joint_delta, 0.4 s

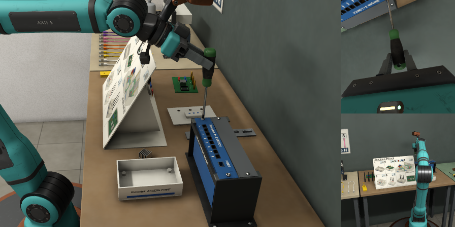R joints -23 -30 114 14 36 -17, 483 211 309, 74 47 -48, -54 84 -1, 32. Base. Camera 847 -574 660, -43 74 -51, 85 53 5

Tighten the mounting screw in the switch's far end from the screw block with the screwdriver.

R564518454618562366490 B500500500
